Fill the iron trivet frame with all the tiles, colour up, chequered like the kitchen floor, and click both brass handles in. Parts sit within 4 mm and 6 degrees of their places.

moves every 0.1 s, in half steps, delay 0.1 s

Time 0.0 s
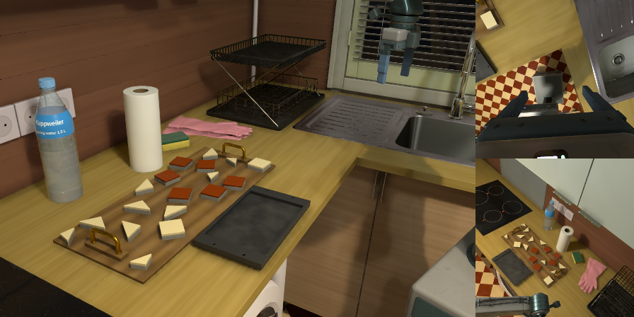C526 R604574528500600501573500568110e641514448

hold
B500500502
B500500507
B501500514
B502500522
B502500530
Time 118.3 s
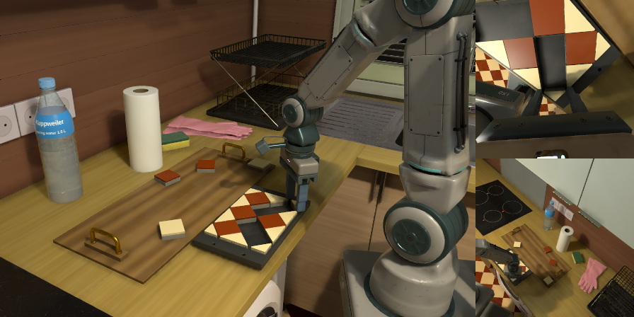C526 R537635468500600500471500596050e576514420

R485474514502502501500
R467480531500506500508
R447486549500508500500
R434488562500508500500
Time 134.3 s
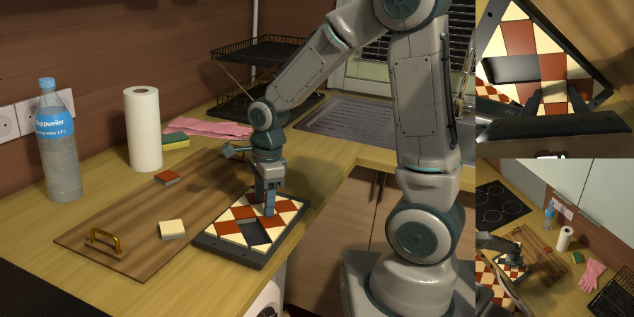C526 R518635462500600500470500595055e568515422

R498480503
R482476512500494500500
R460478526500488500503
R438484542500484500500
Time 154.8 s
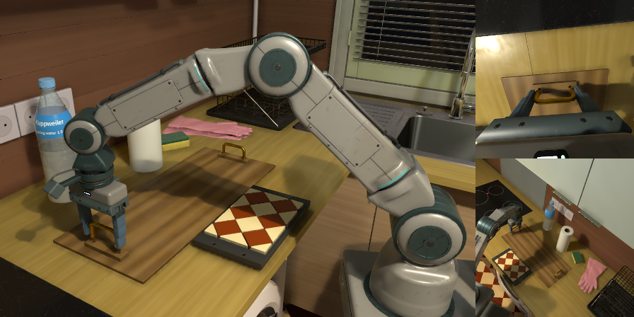C526 R437632426499600501413499549078e519542423

R500472500
R499486502
hold
hold
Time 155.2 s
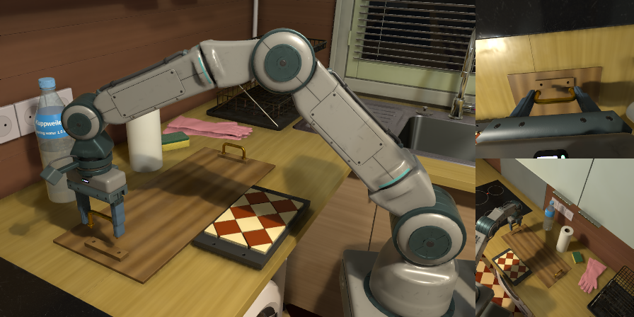C526 R436626426499600501413499549078e521540423

hold
R517494500
R536490500
R559486499
R576490498498498499500
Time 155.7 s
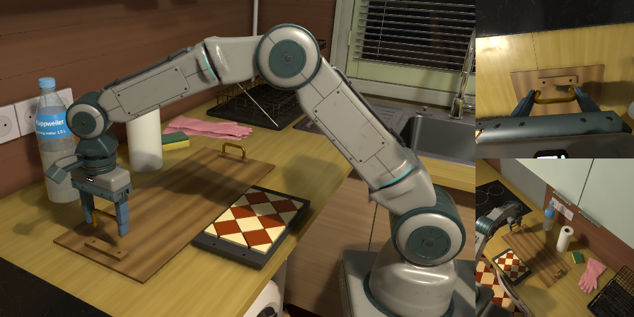C526 R440625426499600501413499549078e523538423

R595494499
R609496499
R615498498
R613502497
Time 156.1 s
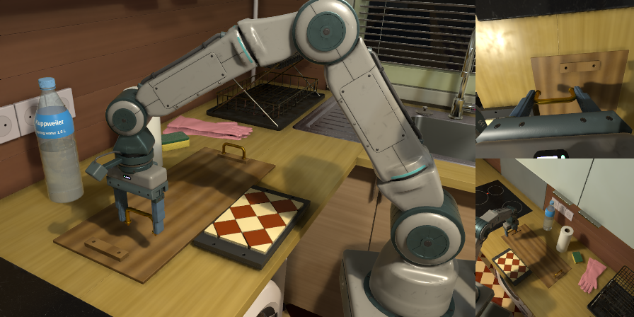C526 R459623426499600500412499548078e538527422

R612508499
R610512498500498500500
R605516499
R595520499
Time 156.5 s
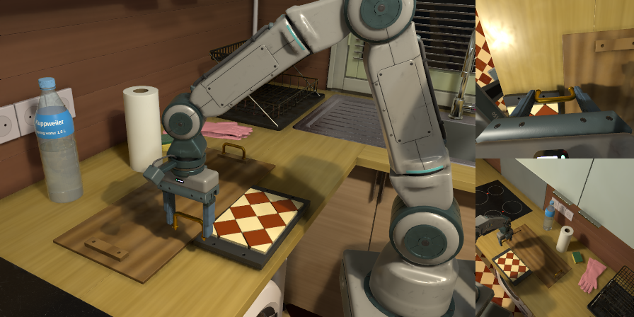C526 R482625426499600500412499548078e556518418

R570524499
R546522500
R522516500
R509508501
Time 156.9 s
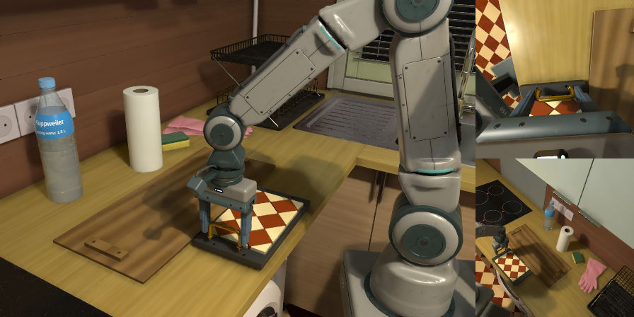C526 R498630426499600500412499547078e565515415

hold
R500500500
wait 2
R498502499501500498500
R499502497505500496500
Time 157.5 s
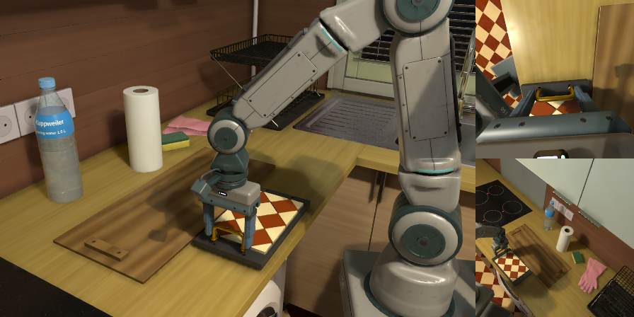C526 R499631426499600500412499547078e565515415

R499506497507500497500
R499508497
R500510500
R500510500
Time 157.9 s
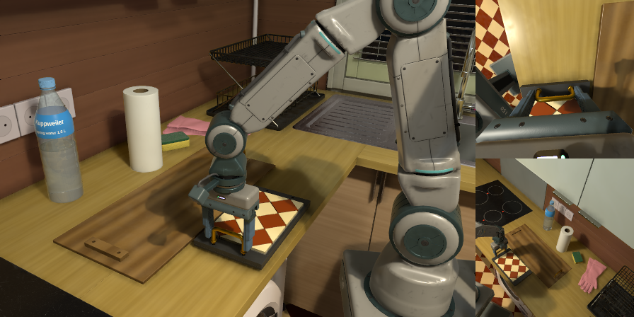C526 R499632425501600503412499547078e564515415

R500508500
R500504500
R500502500
hold
hold
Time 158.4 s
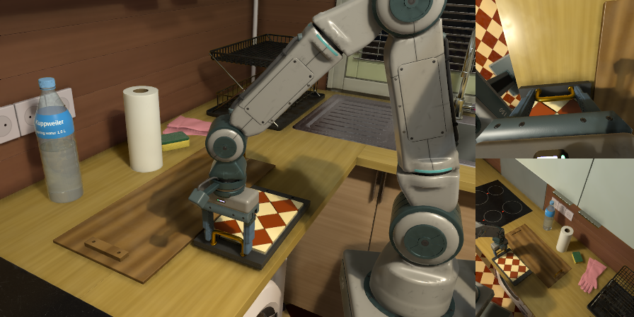C526 R499634425501600503412499547078e563516416

R500502500500500500515
hold
hold
hold
hold
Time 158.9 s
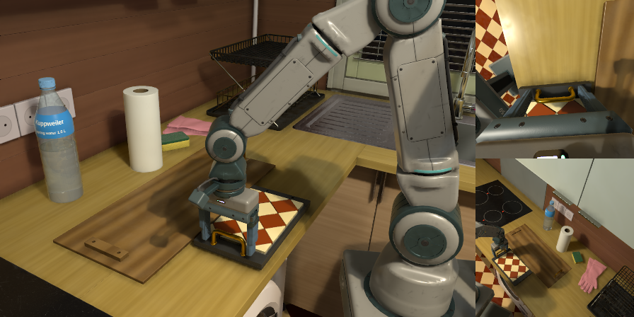C526 R499634425501600503412499547093e562516416

hold
hold
hold
hold
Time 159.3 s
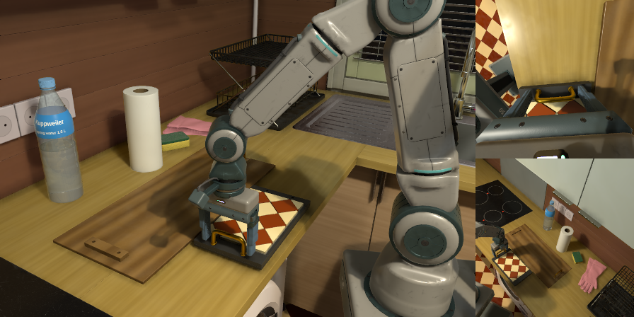C526 R499634425501600503412499547093e562516416

hold
R500500500497500501500
R501502503493500503500
R501506503
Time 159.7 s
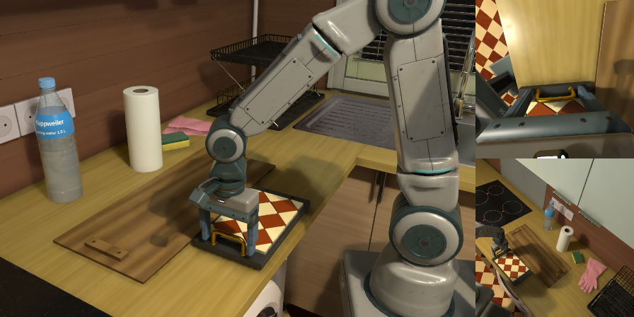C526 R499634425500600502412499547093e562516416

R502508501
hold
hold
R500500500
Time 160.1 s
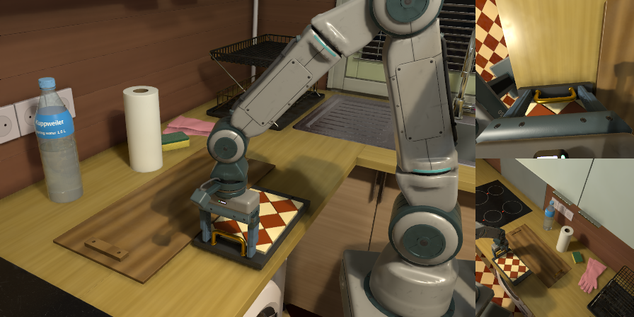C526 R499635426500600500412499547093e562516417

hold
R500500500500500500460
R500500500500500500460
R500500500500500500460
R500500500500500500490
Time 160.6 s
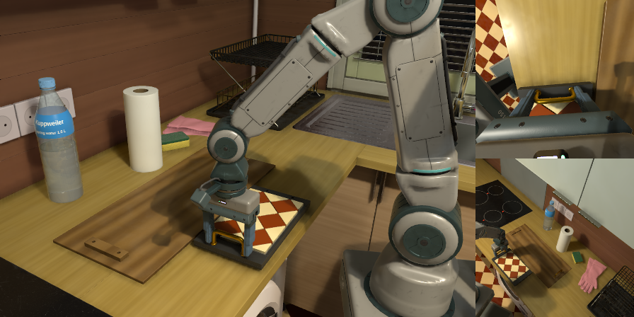C526 R499635426500600500412499547078e562516416

R500500500500500500490
R500500500500500500490
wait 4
R500508500
R500516500
R500522500
R500526500
R500530500
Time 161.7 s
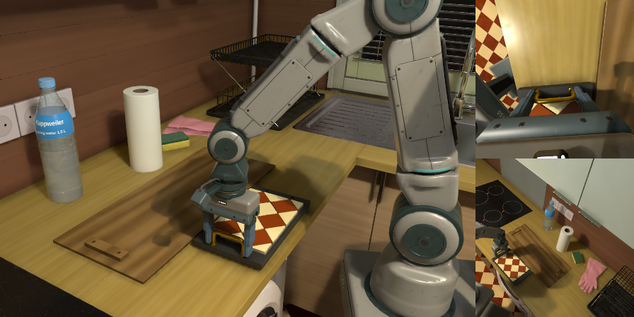C526 R499636426499600501412499547078e561516417

R500534500
hold
hold
R500522500
R500512500
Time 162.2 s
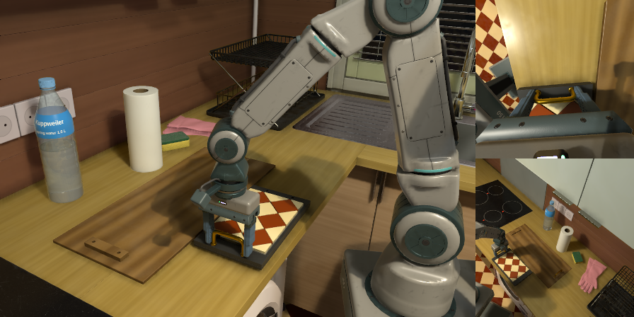C526 R499636426499600501412499547078e561516417

R500504500
R500498500
R500496500
hold
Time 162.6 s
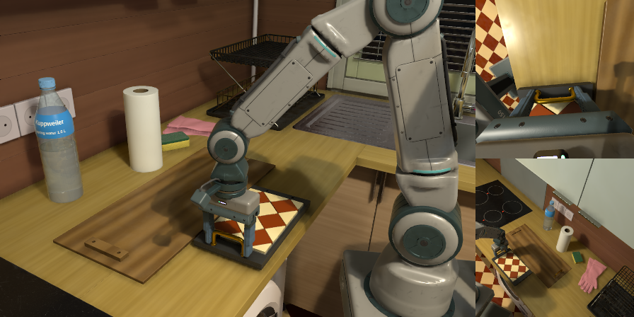C526 R499636426499600501412499547078e562516416

hold
R500498500500500500515
hold
R500502500
hold
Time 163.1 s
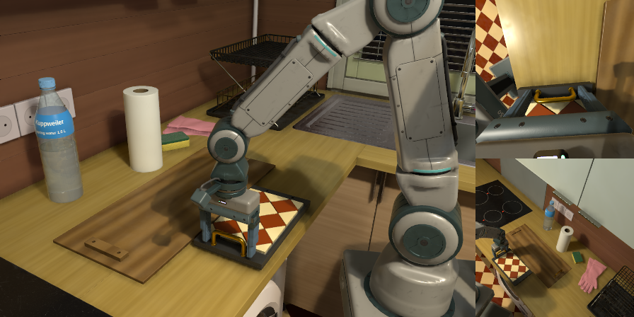C526 R499635426499600501412499547093e562516416

hold
hold
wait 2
R500484500
R500466500
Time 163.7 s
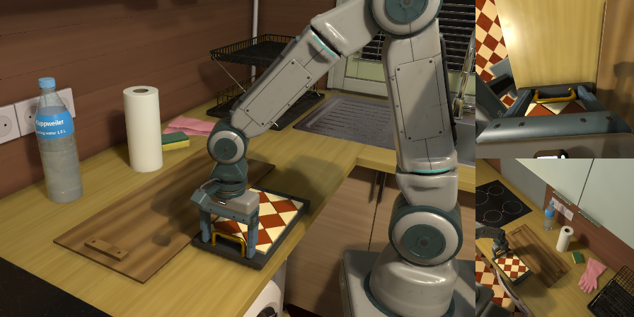C526 R499636426499600501412499547093e562516417

R500450500
R501444503
R500454524
R501470549498500499508
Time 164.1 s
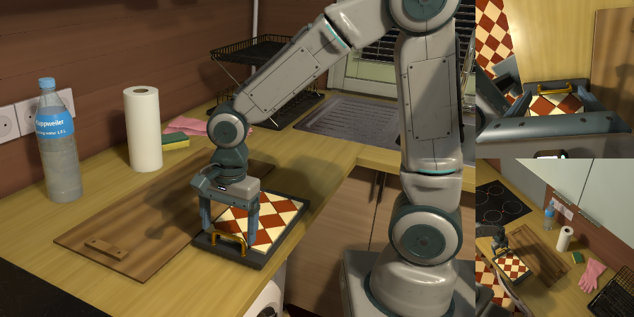C526 R499628426499600501412499547093e568514414

R499482577
R501488595
R502490608
R503494613
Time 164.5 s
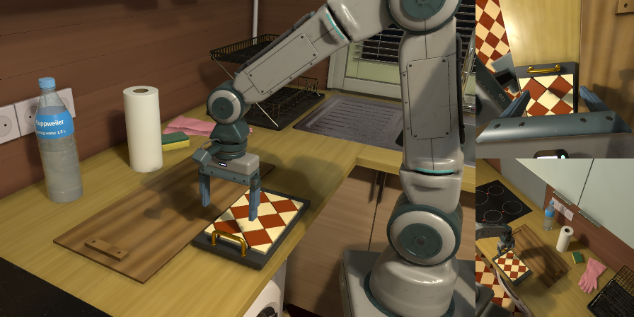C526 R499621440500600500412500547101e569515417

R501496616
R502496615
R501498616
R502500615
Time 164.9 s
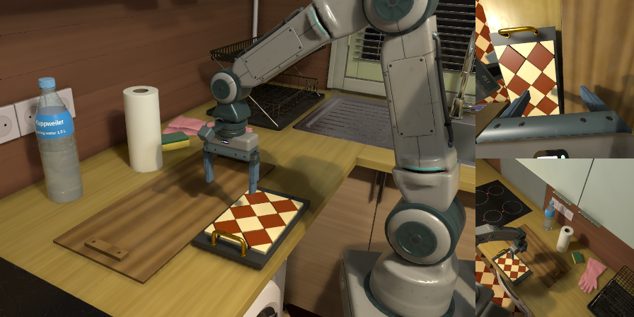C526 R499620461500600500412500547101e563517425

R501500616
R502500615
R502502615502502501500
R502504615
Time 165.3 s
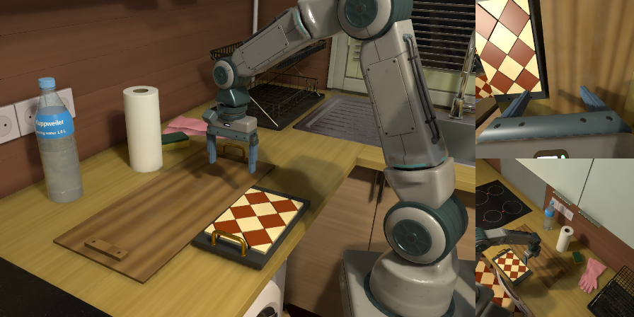C526 R499620489500600500412500547101e557521436

R499506615
R501508616
R502508615
R501510612
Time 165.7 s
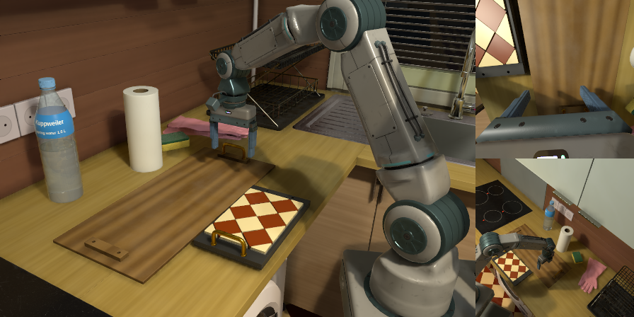C526 R499621513500600500412500548101e551530450

R500512599
R502516583
R501514559
R500512539
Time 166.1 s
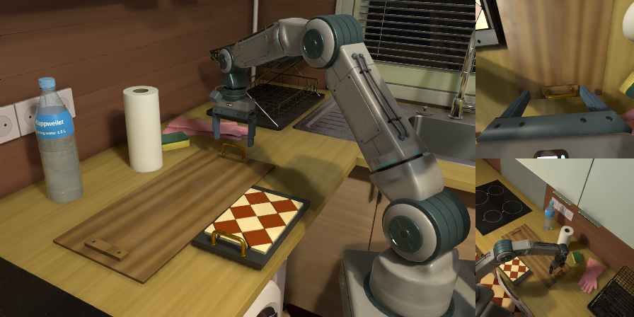C526 R499623532500600500412500548101e547541464

R498508518
R499504504
hold
hold
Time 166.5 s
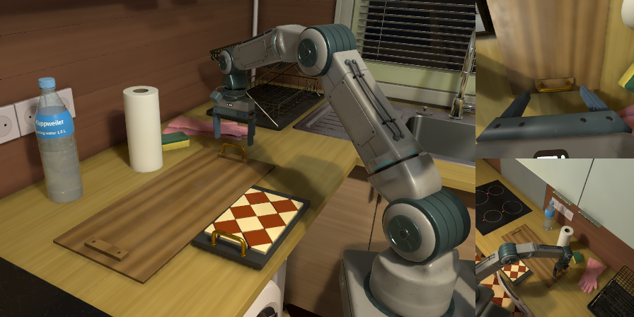C526 R499625539500600500412500548101e546545468

R500512500500502500492
R503524499
R503540499
R501546498
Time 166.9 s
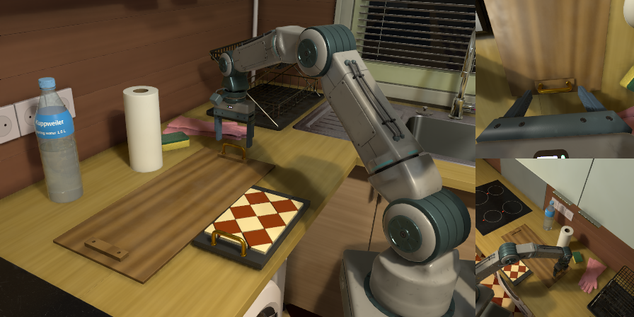C526 R500627539500600501413499549092e546545468

R498540499
R500526500
R500512500
hold
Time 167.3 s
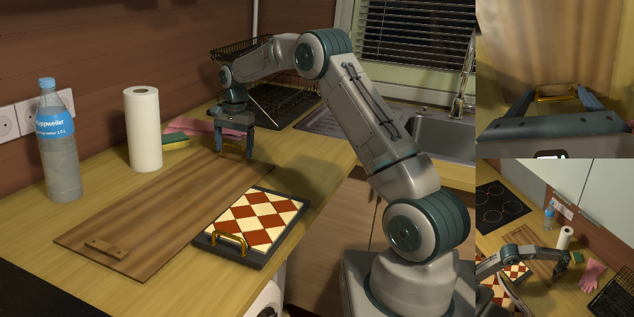C526 R500635539500600500413500549093e545547470

hold
hold
R500498500500500500460
R500500500500500500460
R500500500500500500460
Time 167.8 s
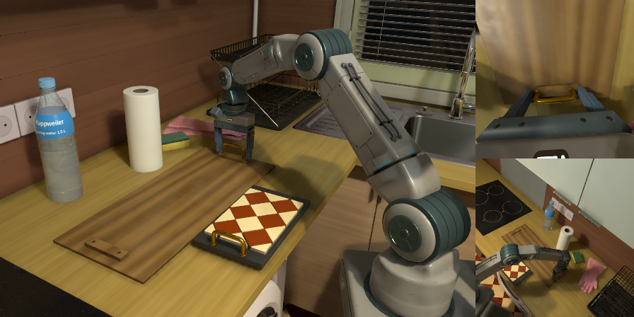C526 R500636539500600500413500549093e545548470

R500500500500500500490
R500500500500500500490
R500500500500500500490
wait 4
R500492500
R500480500
R500462500
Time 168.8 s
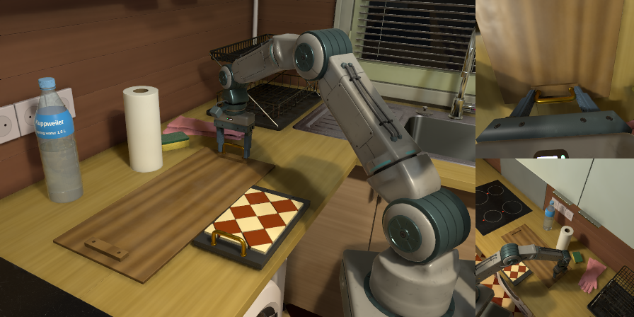C526 R500635539500600500413500549078e545547470

R501452498
R500458500
R500470500
hold
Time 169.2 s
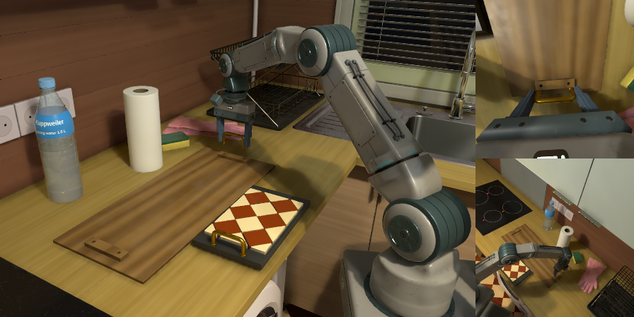C526 R500627539500600501413499549078e546545468

hold
R500500500
hold
R501498498
R507494486
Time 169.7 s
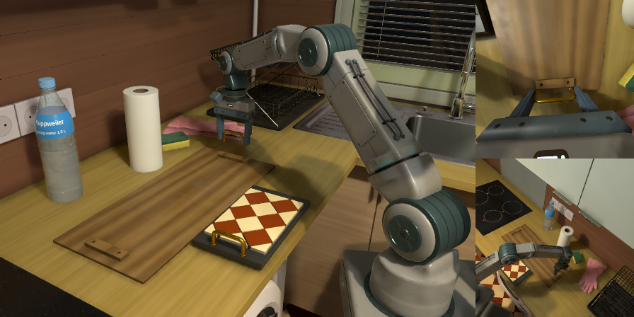C526 R500626539500600500413500549078e547545468

R516488470
R527486446
R536488430
R545494412
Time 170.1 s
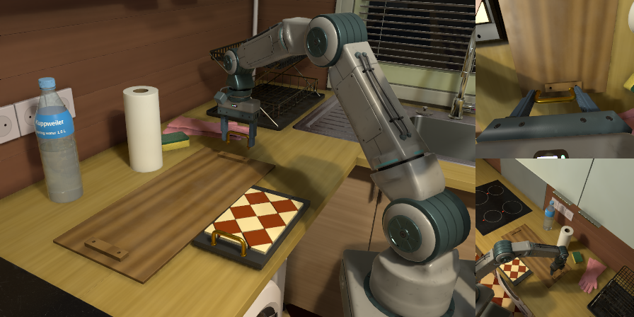C526 R504624531500600501413499549078e550539463

R550496401
R554500396
R554502396500498500500
R554508396
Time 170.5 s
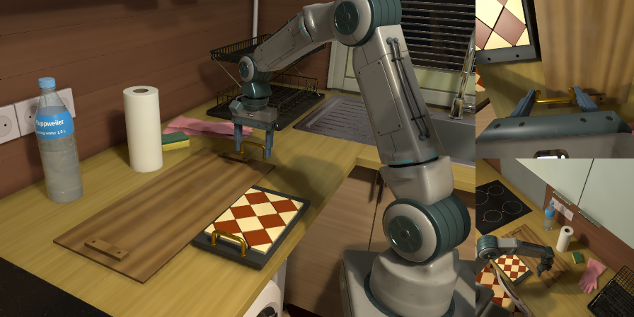C526 R513623514499600501413499549078e558526448

R552510398
R551516404
R544522414498498499500
R532524435
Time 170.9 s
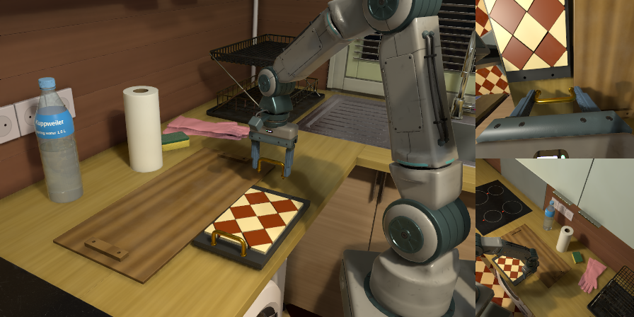C526 R525626490499600501412499548078e568518434

R521522459
R511516481
R504510493
hold
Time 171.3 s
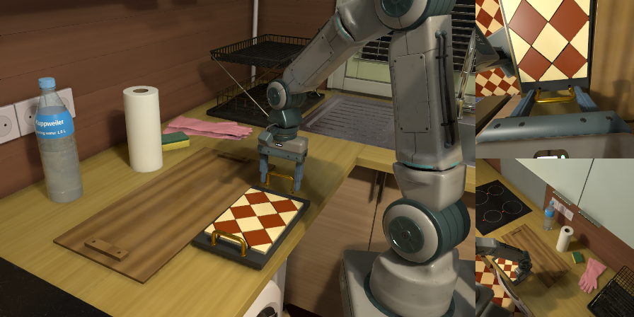C526 R529631483500600501412499547078e571516429

R500500500
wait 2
R500500500
R500504500
R500510500
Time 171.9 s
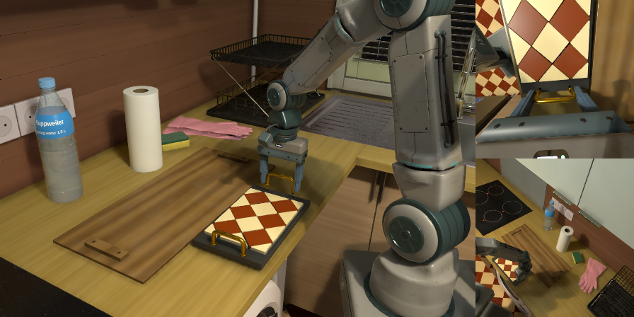C526 R529631482500600501412499547078e571516429

R502512501
R502512501
R500510500
R500510500
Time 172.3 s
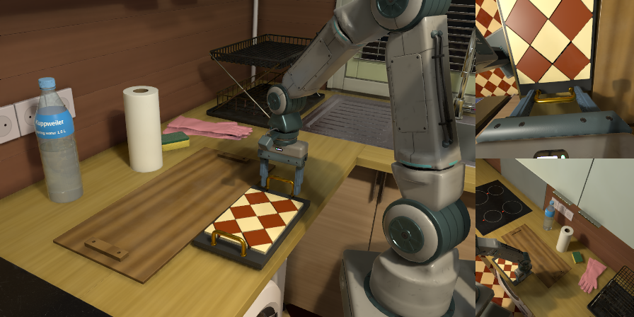C526 R530633483500600501412499547078e570516430

R500508500
R500506500
hold
hold
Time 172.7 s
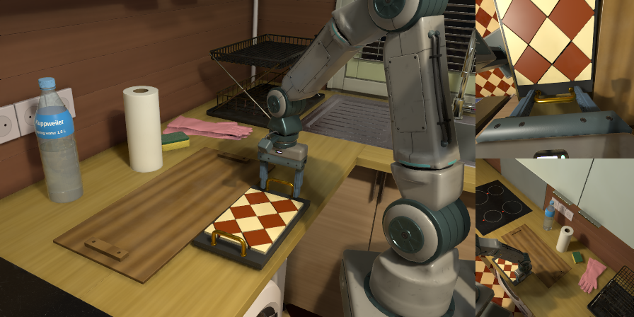C526 R529635483500600501412499547078e569517431

hold
R500508500
R500516500
R500520500
R501524498
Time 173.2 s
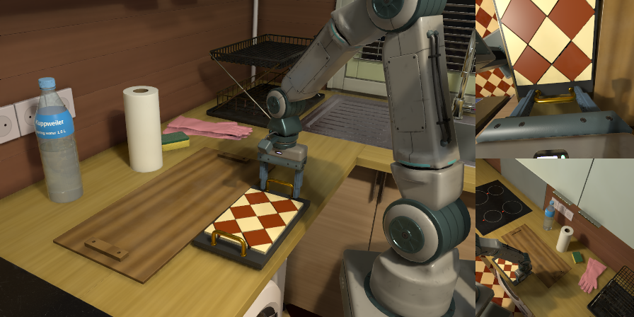C526 R529635483499600501412499547078e569517432

R501528498
R501532498
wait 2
R500522500
R500510500
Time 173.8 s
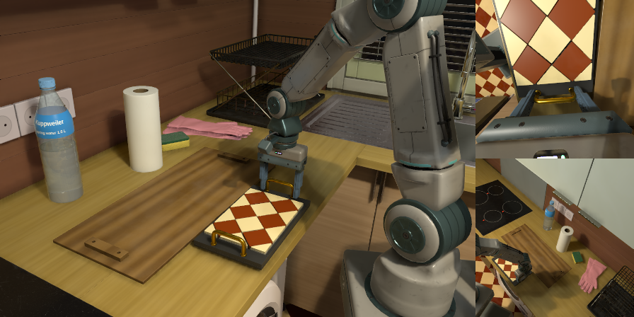C526 R529636483499600501412499547078e569517432

R500502500
R500498500
R500496500
hold
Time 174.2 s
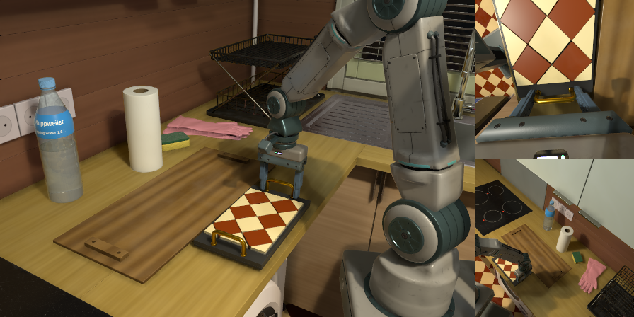C526 R529636483499600501412499547078e569517431

hold
R500498500500500500515
R500500500
hold
hold
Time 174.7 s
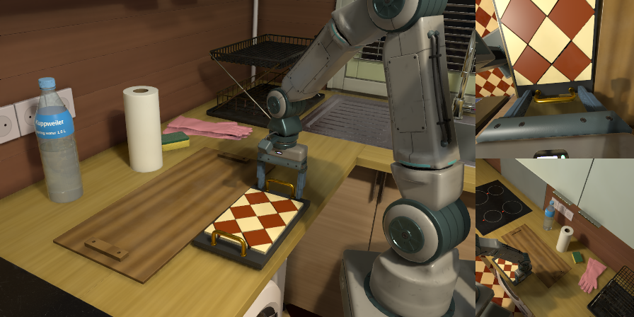C526 R529635483499600501412499547093e569517431

hold
hold
R500486500498500499517
R500468500
R500446500
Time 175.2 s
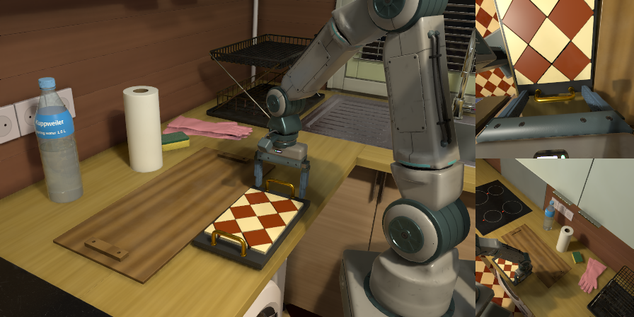C526 R529635483500600501412500547107e569517431

R499432497
R493420488
R487414477
R480416465
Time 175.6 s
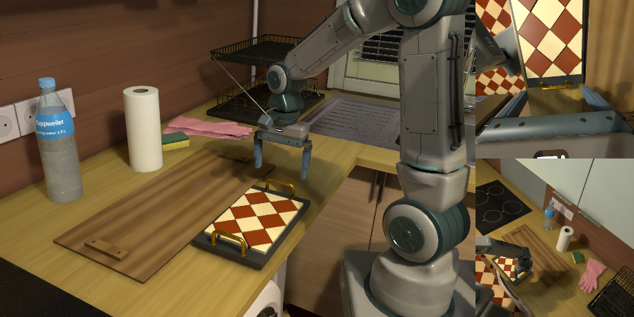C526 R529619481500600500412500547110e575514424

R478424458
R480444465
R487462477
R493482488
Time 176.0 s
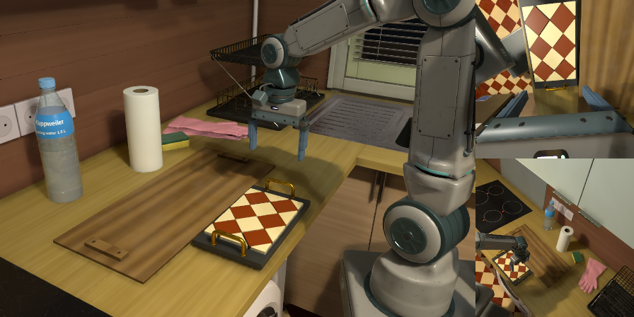C526 R525604474500600501412500547110e580513415

hold
hold
hold
hold
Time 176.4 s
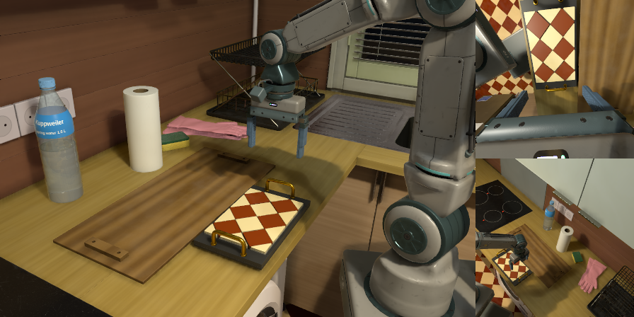C526 R524603473500600500412500547110e581513414

hold
hold
hold
hold
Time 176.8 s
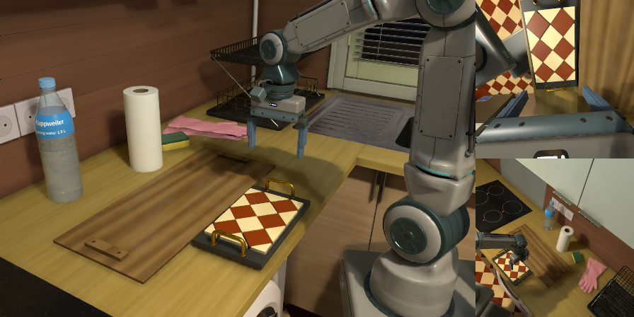C526 R524603473500600500412500547110e581513414

hold
hold
hold
hold
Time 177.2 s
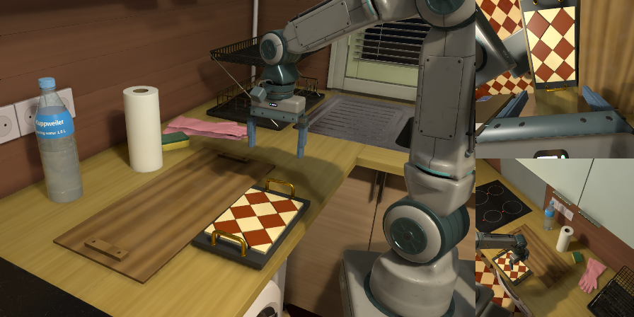C526 R524603473500600500412500547110e581513414

done
